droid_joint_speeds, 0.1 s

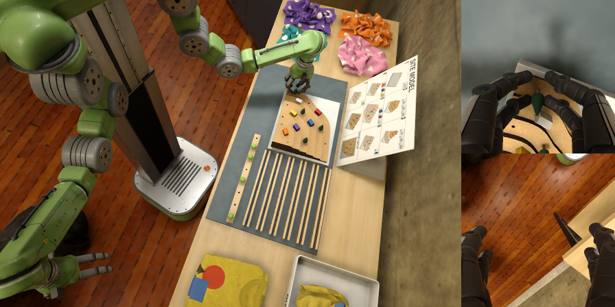R joints 62 -22 96 43 112 158 -8, 268 -549 222, 0 0 -100, 54 84 0, 126, tips 18 -74 147, 18 74 147, -18 74 147, -18 -74 147. L joints 37 9 22 80 59 -147 -123, 433 460 74, -1 -1 -100, 82 57 -1, 15, tips 19 16 147, 18 -15 146, -18 -16 147, -18 15 147. Torso joints 774. Base. Camera 608 -349 1028, -22 37 -90, 84 55 1

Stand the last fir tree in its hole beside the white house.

[0.00, 0.00, 0.00, 0.00, 0.00, 0.00, 0.00, 0.00, 0.000, 0.000, 0.000, 0.000, 0.000, 0.000, 0.000, 0.000, 0.000, 0.000, 0.000, 0.000, 0.00, 0.00, 0.00, 0.00, 0.00, 0.00, 0.00, 0.88, 0.000, 0.000, 0.000, 0.000, 0.000, 0.000, 0.000, 0.000, 0.000, 0.000, 0.000, 0.000, 0.000, 0.000, 0.000, 0.00]
